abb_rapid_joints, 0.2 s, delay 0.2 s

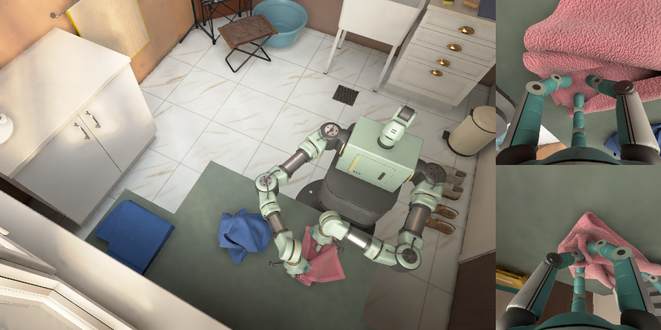R joints 85 27 -79 77 -117 102 18, 585 -96 847, 0 29 -96, -100 0 0, 14, tips 0 5 143, 15 11 144, -16 13 144. L joints 87 4 -88 99 -130 113 68, 417 -71 823, 0 -1 -100, 99 17 0, 27, tips 0 21 147, 17 -11 146, -21 -11 147. Torso joints 241. Base. Camera 903 -171 2183, -44 -23 -87, -47 88 0
T_ROB_R: MoveAbsJ [84.9,26.7,-78.7,77.2,-117.3,101.9,17.9], vmax, fine, tool0;
T_ROB_R: g_MoveTo 14.0;
T_ROB_R: Set_thumb [0.0,5.2,143.4];
T_ROB_R: Set_index [15.4,11.3,144.2];
T_ROB_R: Set_middle [-16.2,12.7,144.2];
T_ROB_L: MoveAbsJ [87.4,4.0,-87.6,99.2,-129.5,112.5,68.2], vmax, fine, tool0;
T_ROB_L: g_MoveTo 27.0;
T_ROB_L: Set_thumb [0.0,21.3,146.6];
T_ROB_L: Set_index [16.9,-10.7,146.3];
T_ROB_L: Set_middle [-20.6,-10.7,147.2];
Set_torso [240.6];
Set_base [0.0,0.0,0.0];

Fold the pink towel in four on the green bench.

T_ROB_R: MoveAbsJ [84.9,24.9,-78.8,76.6,-117.6,101.6,19.2], vmax, fine, tool0;
T_ROB_R: g_MoveTo 20.8;
T_ROB_R: Set_thumb [0.0,26.8,125.7];
T_ROB_R: Set_index [-14.5,-8.4,121.9];
T_ROB_R: Set_middle [10.6,-6.2,123.8];
T_ROB_L: MoveAbsJ [87.2,6.5,-87.8,102.1,-129.5,112.6,68.5], vmax, fine, tool0;
T_ROB_L: g_MoveTo 29.2;
T_ROB_L: Set_thumb [0.0,22.7,147.1];
T_ROB_L: Set_index [20.9,-10.7,147.3];
T_ROB_L: Set_middle [-17.5,-11.9,146.4];
Set_base [0.0,0.1,0.0];
